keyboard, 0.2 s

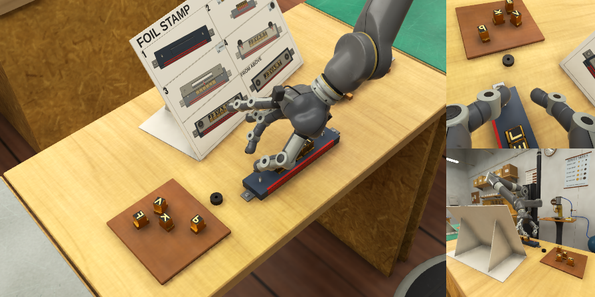R 17 803 747, -70 69 -18, -30 -5 95, 25, tips 0 -25 176, 30 119 162, 0 23 178, -30 117 163. Camera 882, -5 72 69, 100 7 0

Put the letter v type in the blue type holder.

> a37 f1 s15 i1 e9 l4 index 0 1 -1 ring 0 3 -3
